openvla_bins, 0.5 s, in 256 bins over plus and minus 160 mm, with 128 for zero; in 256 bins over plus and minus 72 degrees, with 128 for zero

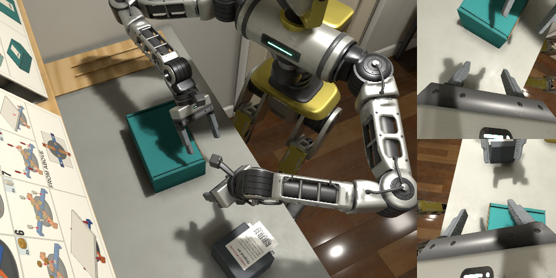R -15 7 1090, 32 90 31, -73 44 -52, 90. L 27 126 1013, -37 14 92, 74 -55 39, 70. Base. Camera 1037, 2 -56 -83

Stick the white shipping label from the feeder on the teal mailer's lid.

128 128 128 128 128 128 209 128 128 128 128 128 128 162 128 128 137
